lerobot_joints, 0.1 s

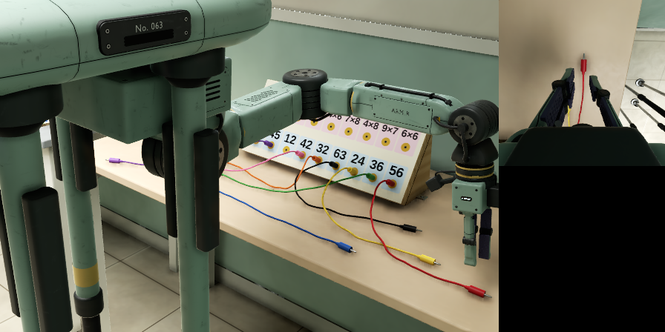R joints -6 93 85 105 -93 -84 -9, 569 -399 83, 0 -18 -98, -100 -1 0, 26. Torso joints 615. Base. Camera -395 -631 636, 72 57 -40, 63 -77 3
{"j1.pos": -6.4, "j2.pos": 93.1, "j3.pos": 84.9, "j4.pos": 104.7, "j5.pos": -92.7, "j6.pos": -84.0, "j7.pos": -9.5, "grip.pos": 22, "t1.pos": 614.8, "forward.pos": 0.0, "left.pos": 0.0, "turn_left.pos": 0.0}

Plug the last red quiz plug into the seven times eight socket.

{"j1.pos": -5.8, "j2.pos": 92.8, "j3.pos": 84.8, "j4.pos": 104.7, "j5.pos": -92.4, "j6.pos": -83.7, "j7.pos": -8.3, "grip.pos": 22, "t1.pos": 615.1, "forward.pos": 0.1, "left.pos": 0.0, "turn_left.pos": 0.0}
